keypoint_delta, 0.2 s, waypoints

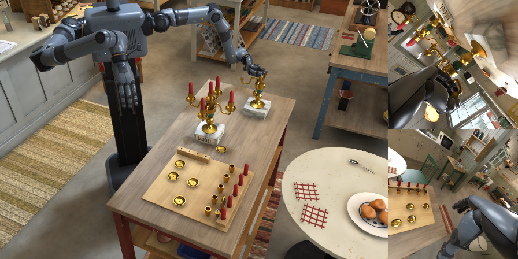R -257 781 1173, 0 100 0, 30 0 -95, 96, tips 17 -13 122, 29 106 123, 6 107 125, -18 107 121. L 399 1006 1746, 87 2 -49, 49 -1 87, 11, tips 17 -33 123, 25 -62 125, 6 -58 124, -14 -43 56. Base. Camera 1205, 0 63 78, 100 0 0

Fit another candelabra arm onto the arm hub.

R500500500t500500500 L498500501502500504497501496t500501500i500498500m500497500r500501500 B500500499
